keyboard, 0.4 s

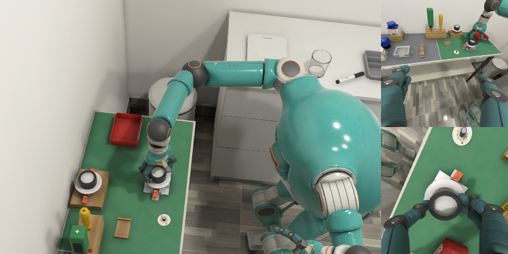R -19 1454 934, 0 100 -1, -87 0 -49, 52, tips 0 -35 145, 12 34 146, -12 34 147. L 301 1271 569, -76 58 30, 33 -5 94, 126, tips 0 75 145, 12 -74 147, -12 -74 147. Base. Camera 2305, 5 79 62, 100 -6 0

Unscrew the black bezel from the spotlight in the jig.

R> a1 r1 w1 q51 x15 thumb 0 -1 -1 index 0 1 0 middle 0 1 0
